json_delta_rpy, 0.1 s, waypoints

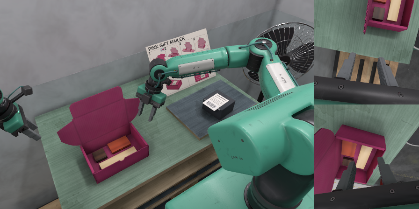R 594 -36 192, -3 34 -94, -89 -43 -13, 43. L 670 361 264, 4 -31 -95, -100 -3 -3, 44. Base. Camera 5 256 866, 63 -37 -68, -52 -85 -2

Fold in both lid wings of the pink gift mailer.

{"right": {"position": {"x": 8.9, "y": -37.7, "z": 14.1}, "rotation": {"roll": 6.6, "pitch": 5.4, "yaw": -12.2}}, "left": {"position": {"x": 0.6, "y": -16.9, "z": -5.0}, "rotation": {"roll": 0.1, "pitch": 0.0, "yaw": 0.0}}, "base": {"forward": 0.1, "left": 0.6, "turn_left": 0.0}}
